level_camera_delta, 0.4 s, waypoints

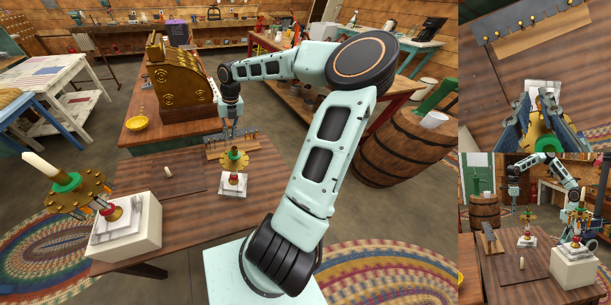R 3 475 540, 0 100 0, 98 0 19, 18. Base. Camera 1523, 0 74 67, 100 0 0

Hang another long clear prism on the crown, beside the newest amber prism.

R475575634500496499503 B500500500
